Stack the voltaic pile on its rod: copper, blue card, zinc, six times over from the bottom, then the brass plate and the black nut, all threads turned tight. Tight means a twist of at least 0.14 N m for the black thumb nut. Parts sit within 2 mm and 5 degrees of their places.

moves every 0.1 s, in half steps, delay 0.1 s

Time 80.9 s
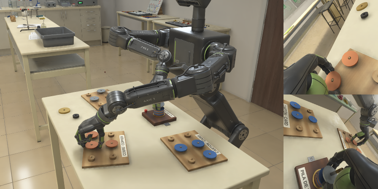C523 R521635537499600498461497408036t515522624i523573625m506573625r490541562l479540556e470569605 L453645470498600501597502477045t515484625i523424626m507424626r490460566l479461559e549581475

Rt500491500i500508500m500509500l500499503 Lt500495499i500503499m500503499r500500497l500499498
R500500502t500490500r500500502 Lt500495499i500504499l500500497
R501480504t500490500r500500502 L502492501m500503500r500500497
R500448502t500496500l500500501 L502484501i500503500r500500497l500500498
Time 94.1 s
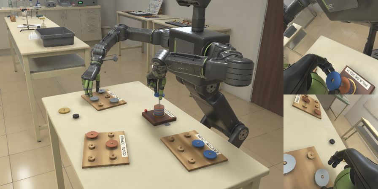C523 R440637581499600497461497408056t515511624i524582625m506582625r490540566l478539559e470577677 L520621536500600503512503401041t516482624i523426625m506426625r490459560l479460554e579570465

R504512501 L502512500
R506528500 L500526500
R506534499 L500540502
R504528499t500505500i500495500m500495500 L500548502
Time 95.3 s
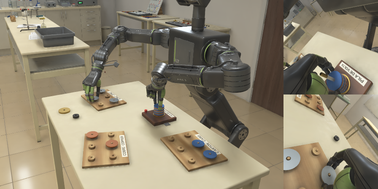C523 R440645581499600497461497408042t515518625i524575626m506575625r490540564l479539558e470579676 L520634535500600503512503401049t516486624i524422625m506421625r490459560l479460554e577575465

R504472499r500501497l500501498 L500422500t499501500i500498500m500498500r500501505
R508462498m500497500 L497410495500498500500r500500502l500500502e501462506
R528456487r500501498l500501498 L478426485500492500500r500500502
R553458472i499498500 L461454477500486500500l500500502
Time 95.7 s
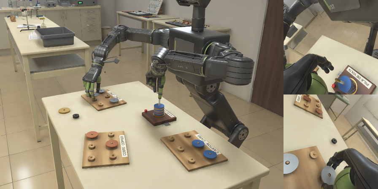C523 R441639580499600497461497408041t515518624i524574625m506574625r490541561l479540555e470578677 L519617535499600503513503401055t515488624i524419625m506418625r490460564l478460557e579569465

R572460457e489474474 L461478475500486498500
R585464452e486478468 L465496476500488500500l501501502
R593464450e484482461 L451506469500482500500
R593466450e483480447 L434514459500476500500
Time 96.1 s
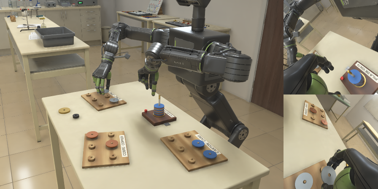C523 R458630571499600497461497408041t515519624i524574625m506574625r490541560l478541554e468574672 L509613529499600503524503403054t515488624i524419625m506418625r490460566l479461559e577567466

R591468451 L422524451500472500500
R591464451 L415528449500468502500
R591466451500500498500 L415532447500468502500e463508509
R593466450 L413534447500468500500e456504513
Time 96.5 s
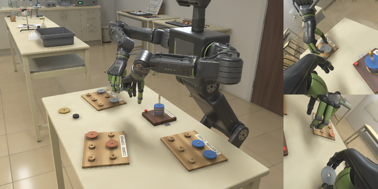C523 R477623561499600498461497408041t515519624i524574625m506574625r490541560l478541554e464569660 L492619517499600503545503411054t515488624i524419625m506418625r490460566l479461559e571569467

R591466453 L415534449498470500500
R593466452 L415536449499468502500
R593470452e508466399 L415534449499468502500
R593474450e517468395 L416534451500468502500
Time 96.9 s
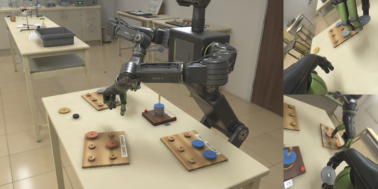C523 R497617550499600498461498408041t515519624i524574625m506574625r490541560l478541554e463563640 L473627505499600503565503424054t515488624i524419625m506418625r490460566l479461559e561572470

R593480450e525470395 L416536451500468500500
R589486453 L418536452498470500500
R574488465 L433526463499476502500
R552492477 L453518475499482502500
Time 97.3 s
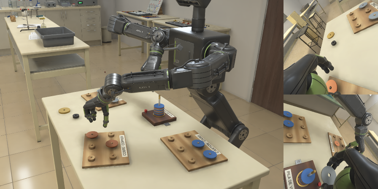C523 R517613539499600498461498408041t515519624i524574625m506574625r490541560l478541554e469556617 L455635494499600502580502440054t515488624i524419625m506418625r490460566l479461559e548576476

R527496491 L477508489498490500500
R510498500
hold
L500496502
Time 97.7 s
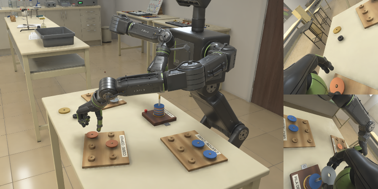C523 R522613537499600498461498408041t515519624i524574625m506574625r490541560l478541554e472555609 L450637491498600502584502445054t515488624i524419625m506418625r490460566l479461559e543579479

hold
hold
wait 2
R499498504 L501496506
hold
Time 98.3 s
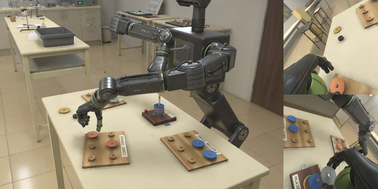C523 R521613537499600498461498408041t515519624i524574625m506574625r490541560l478541554e472555609 L450637491498600501584502445054t515488624i524419625m506418625r490460566l479461559e543579479

R499498504
hold
hold
hold
R505512503
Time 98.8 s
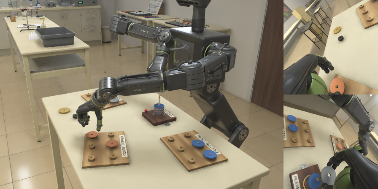C523 R521613537499600498461498408041t515519624i524574625m506574625r490541560l478541554e472555610 L450637491498600501584502445054t515488624i524419625m506418625r490460566l479461559e543579479

R509528502
R507530502
R503524503
R499516502
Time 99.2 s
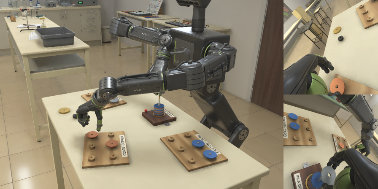C523 R522618537499600498461498408041t515519624i524574625m506574625r490541560l478541554e472558608 L450637491498600501584502445054t515488624i524419625m506418625r490460566l479461559e543579479

R498510500
R499504502
R500502502
hold
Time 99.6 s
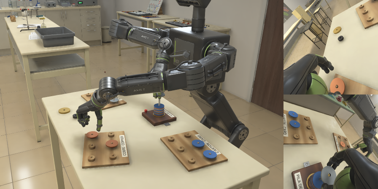C523 R522621537499600498461498408041t515519624i524574625m506574625r490541560l478541554e471560608 L450637491498600501584502445054t515488624i524419625m506418625r490460566l479461559e543579479

hold
hold
R501510504 L502510493
R501524504 L504524484e497514503
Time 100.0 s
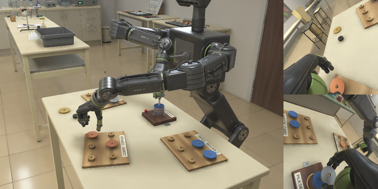C523 R522621537499600498461497408041t515519624i524574625m506574625r490541560l478541554e471560607 L450637491498600501584502445054t515488624i524419625m506418625r490460566l479461559e543579479

R502538501e498518492 L503532489e495516503
R502544501 L501530498t500495500i500505500m500505500e495518505
R501538504 L500518502e497514505
R501528504t501504500i500498500 L503508503t500495500i500505500m500505500e499510502
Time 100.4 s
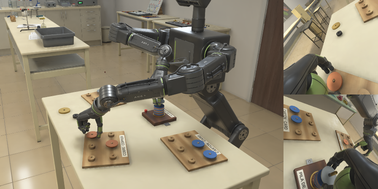C523 R522630537499600498461498408041t515518624i524574625m506574625r490541560l478541554e471564606 L451644488498600502584502445050t515486624i524421625m506421625r490460566l479461559e543582480

R501516504t500501500i500499500m500499500 Lt500496500i500504500m500504500e499500502
R500506502t500499500i500501500m500501500 Li500502500m500502500r500500499l500500499
R500500502t500497500i500503500m500504500 L500496502t500496500i500502500m500502500r500500497l500500498
R501496504t500495500i500506500m500506500 Lt500495499i500503499m500502499l500500497
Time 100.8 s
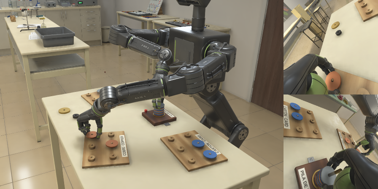C523 R522633537499600498461498408043t515517624i524575625m506575626r490541560l478541554e471567605 L451645488498600501584502445043t515482624i524425626m506425625r490460565l479461559e543582480

R501476504t500494500i500506500m500507500r500500502l500500502 L501492504m500503499r500500497
R500452502t500496500 L501486504r500499498l500499498
R499426504i500502500m500502500l500500503 L503472503t501495500r500499498l500499498
R495412512r500500502 L510458508500502502500
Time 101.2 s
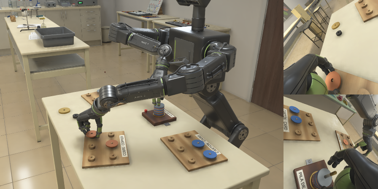C523 R522626537499600498461498408055t515512624i524581625m506582625r490541562l478541556e471564606 L451643488498600501584502445041t515482624i524426625m506425625r491460562l479460556e543582480

R475428531r500500502 L530452521500510502500r499499498
R450458549r500500502l500500501e476482584 L552452536500520500500
R433484564r500500502e471500606 L570454549498526500500e549470471
R427504572e471516616 L582456556498530500500e554470470
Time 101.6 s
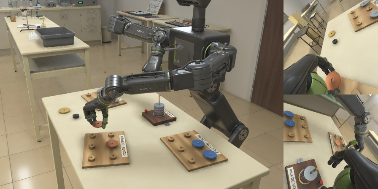C523 R514614544499600498461497408056t515511624i524581625m506582625r490541564l478540558e468556618 L458634494497600502578503437041t515482625i524426625m506425625r490459560l478460555e549577476

R426516574l501499501 L589460558500532498500e553480474
R425522572r500499501 L591460560500532498500e550480479
R425526572 L591460558500532500500e549484482
R427526572l500499501 L591462558502532500500e546490485
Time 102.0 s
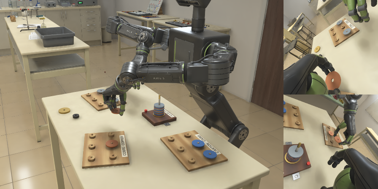C523 R497618560499600497461497408056t515511624i524581625m506582625r490540566l479540559e464561644 L477625507498600501561502421041t515482625i524425625m506425625r490459560l478460555e561571470

R427526570 L589462558501532498500e540490488
R427526572 L589462558500532498500e535488491
R425526572 L591464560500532500500e533488494
R425526572 L591470560500532500500e532490494
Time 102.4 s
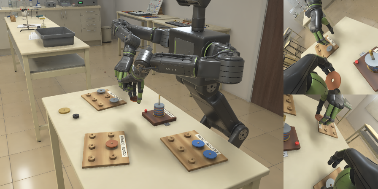C523 R481624575500600497461497408056t515511624i524581625m506582625r490540566l478539560e468569669 L496617519498600502540503408041t515482625i524425625m506425625r490459560l478460555e571569467

R427526572 L593478559500532498500e526494496
R429526571 L588482556501532498500e520496497
R429526569 L573490546501526498500e512498499
R427526570502500501500 L552494535500518498500
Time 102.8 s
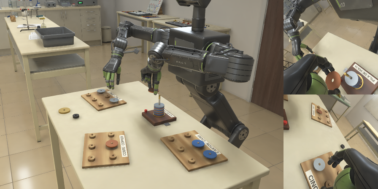C523 R464630590500600497461497408056t515511624i524581625m506582625r490540566l478539560e477574688 L516613532499600503518503402041t515482625i524425625m506425625r490459560l478460555e578567466

R429526569 L527496518500510500500
R432524566500500502500
R445518553
R465512535
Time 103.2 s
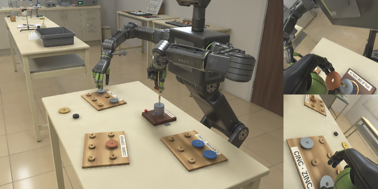C523 R449636604499600497461497408056t515511624i524581625m506582625r490540566l478539560e485577697 L520613536499600502511502401041t515481625i524425625m506425625r490459560l478460555e579567465

R482504519
hold
Lt499495499
hold
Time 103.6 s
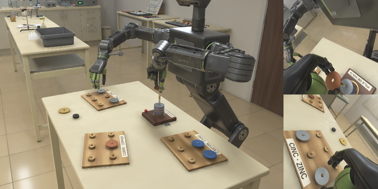C523 R445637608499600497461497408056t515511624i524581625m506582625r490540566l478539560e487578699 L520613536499600502511502401041t515481625i524425625m506425625r490459560l478460555e579567465

hold
hold
R503498497
L503500497
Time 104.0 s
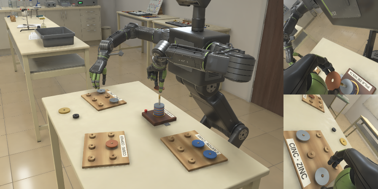C523 R445637607499600497461497408056t515511624i524581625m506582625r490540566l478539560e487578699 L520613536499600502511503401041t514481624i524426625m506425625r490459560l478460555e579567465

R503498497
hold
hold
hold
L504512499
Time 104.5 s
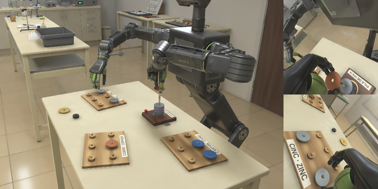C523 R445637607499600497461497408056t515511624i524581625m506582625r490540566l478539560e486578698 L520613535499600502511503401041t514481624i524426625m506425625r490459560l478460555e579567465

L508526498t501495499i499502500
L508530498
L504524499
L499516502
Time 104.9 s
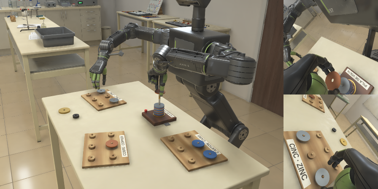C523 R445637607499600497461497408056t515511624i524581625m506582625r490540566l478539560e486578698 L521618535500600502511502401041t515481624i523425625m506425625r490459560l478460555e580569465

L497510505
L500504502
L502502500
hold
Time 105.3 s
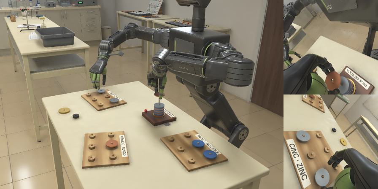C523 R445637607499600497461497408056t515511624i524581625m506582625r490540566l478539560e486578698 L521621536500600502511502401041t515482624i523425625m506426625r490459560l478460555e579570465

hold
hold
L502518501
L502540501e498512499
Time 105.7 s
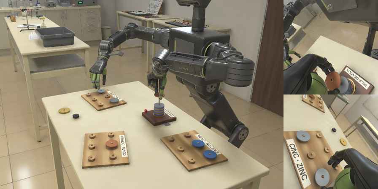C523 R445637607499600497461497408056t515511624i524581625m506582625r490540566l478539560e486578698 L521621535500600502511502401041t515482624i523425625m506426625r490459560l478460555e579570465

L502550501e496514499
L502546501t500496500m500501500e498512499
L502528500t500501500i500499500e496510501
L502510500t500505500i500497500m500497500
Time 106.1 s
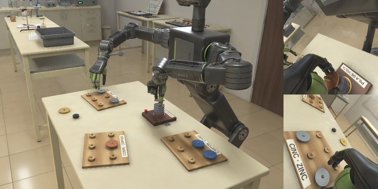C523 R445637607499600498461497408056t515511624i524581625m506582625r490540566l478539560e486578698 L521631536500600503511503401036t515478624i523427625m506427625r490459560l478460555e578573465

Lt500507500i500495500m500495500
L502498500t500508500i500494500m500494500
L502476500t500507500i500495500m500494500r500500502l500500502
L502450500t500504500r500500503l500501504
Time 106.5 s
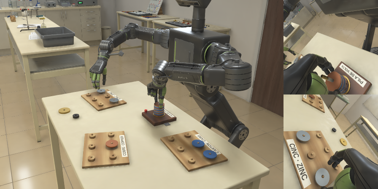C523 R445637607499600497461497408056t515511624i524581625m506582625r490540566l478539560e486579698 L521632536500600502511502401048t515485624i523422625m506422625r490459560l478460555e578574465

L505426495500498500500r500499503
L511414487500494500500t500500501r500500502
L525436459500484500500r500500502l501500501
L538466431500474498500l501500501e594500495
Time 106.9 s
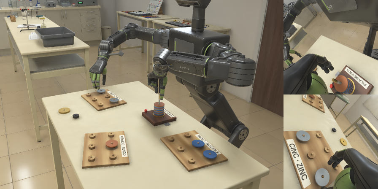C523 R445637607499600497461497408056t515511624i524581625m506582625r490540566l478539560e486578698 L521618534499600502513503401055t515489624i523419625m506418625r490458563l478461558e582570465

L547496416500468498500e612514501
L550516409500466500500r500501501
L550530409500464500500
L548536412500464500500r500501501
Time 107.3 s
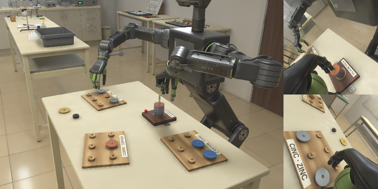C523 R445637607499600497461497408056t515511624i524581625m506582625r490540566l478539560e486579698 L531616517499600503536503407055t515489625i523419625m506418625r490459565l479461559e605573465

L546540412500466498500
L545540415498466499500
L545540415498464500500
L547540414498464500500
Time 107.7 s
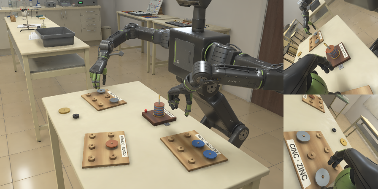C523 R445637607499600497461497408056t515511624i524581625m506582625r490540566l478539560e486579698 L541624498498600503559503419055t515488625i523419625m506418625r490460566l479461559e627581472

L545542415500466498500
L544540419500468498500
L536532436498472500500
L522520457498480500500e519512518
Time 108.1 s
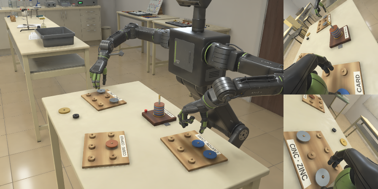C523 R445637607499600497461497408056t515511624i524581625m506582625r490540566l478539560e486579698 L551634480498600502578503438055t515488625i523419625m506418625r490460566l479461559e640583481

L511508479e510506508
L502502493e502498501
Le500504500
hold
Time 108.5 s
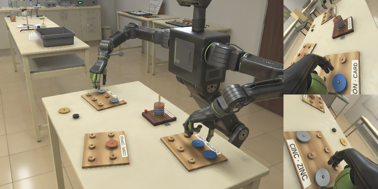C523 R445637607499600498461497408056t515511624i524581625m506582625r490540566l478539560e486578698 L554637474498600502583503445055t515488625i523419625m506418625r490460566l479461559e642584483

hold
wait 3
L498496500
hold
L499498502
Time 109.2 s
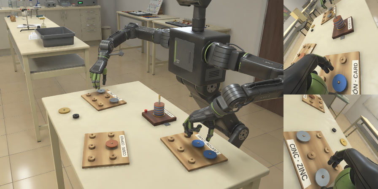C523 R445637607499600498461497408056t515511624i524581625m506582625r490540566l478539560e486578698 L554637474498600502583503445055t515488625i523419625m506418625r490460566l479461559e642585483

hold
hold
L502514501
L503530503
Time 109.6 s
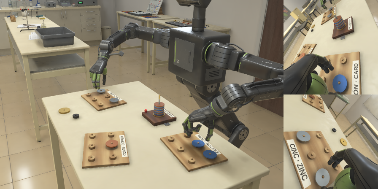C523 R445637607499600498461497408056t515511624i524581625m506582625r490540566l478539560e486578698 L554637474498600502583503445055t515488625i523419625m506418625r490460566l479461559e642585483

L502536501
L502532501t500495500i500505501m500504501
L500520502
Lt500495500i501505500m500505500
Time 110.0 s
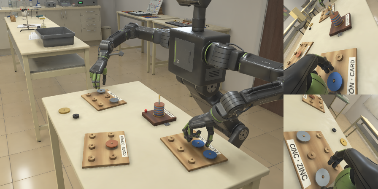C523 R445637607499600498461497408056t515511624i524581625m506582625r490540566l478539560e486578698 L554644474498600502583503445053t515488625i523420625m506419625r490460566l479461559e642584483

L500500500t500496500i500503500m500505500
Li500503499m500502499
Lt500495499i500504499m500502499r500500498l500500498
Lm500502499r500500497
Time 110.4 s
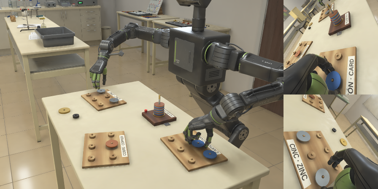C523 R445637607499600498461497408056t515511624i524581625m506582625r490540566l478539560e486578698 L554645474498600501583503445043t515483625i524425626m506425625r490460566l479461559e642584482

L500494502i500503500l501500497
L500486502r500500497
L500472502m500502500l500499498
L498462509500502500500t500496500r500499498
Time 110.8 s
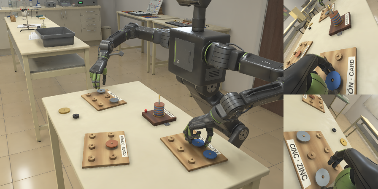C523 R445637607499600498461497408056t515511624i524581625m506582625r490540566l478539560e486578698 L554644474498600501583503445041t515482624i524426625m506425625r490460562l479461556e642584483

L486454528500510500500
L473450550500520500500
L460450572500530500500t501494500i499504500m500502500r500499499l500500499
L453452586500536500500
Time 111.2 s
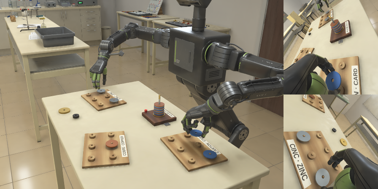C523 R446637607499600498461497408056t515511624i524581625m506582625r490540566l478539560e486578698 L551635480498600501579503439041t515482624i524426625m506426625r490459561l478460555e640583481

L452454590500536500500
L452454590502536500500t501496499i500503499
L452454590502538500500t500497499r500501501l501500501
L454454590502538500500t500498500i500502500m500501500r500501502
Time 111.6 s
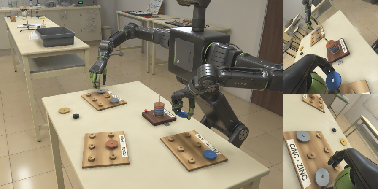C523 R445637607499600498461497408056t515511624i524581625m506582625r490540566l478539560e486578698 L541624499499600502559502419041t515482625i523427626m506426625r490458560l478460554e627580472

L452458590500536500500t500498500l501500502e395464468
L451464593500536502500t500496500i500502500e387458477
L451472594502536501500t500497499r500500501
L455480592502534500500
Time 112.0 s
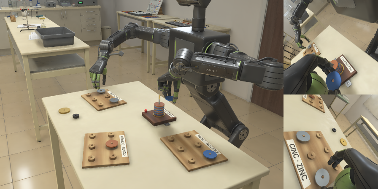C523 R445637607499600498461497408056t515511624i524581625m506582625r490540566l478539560e486578698 L530615518499600502534502406042t515483625i524427626m506426625r490459562l479460556e603572465

L463488575502528501500r500500501l500500501
L474494554502520501500t501498500
L488496528500510502500t501496500
Lt501495500
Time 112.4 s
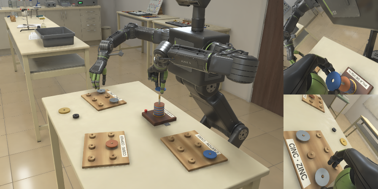C523 R445637607499600498461497408056t515511624i524581625m506582625r490540566l478539560e486578698 L521613535500600503513503401042t515483624i524427626m506426625r490459563l479460557e581567465

Li499503499m500502499r500500499l500500499
hold
Lt500497500i499502500m500501500
Li500502500
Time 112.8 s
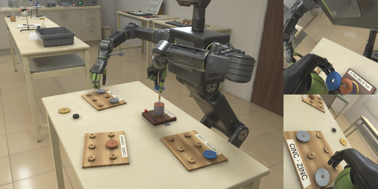C523 R445637607499600497461497408056t515511624i524581625m506582625r490540566l478539560e486578698 L520613536499600502512502401041t516482625i524427625m506426625r490459562l479460556e579567465

L503500497t500495500
Lt500496499
Lt500497499
Lr500500501l501500501
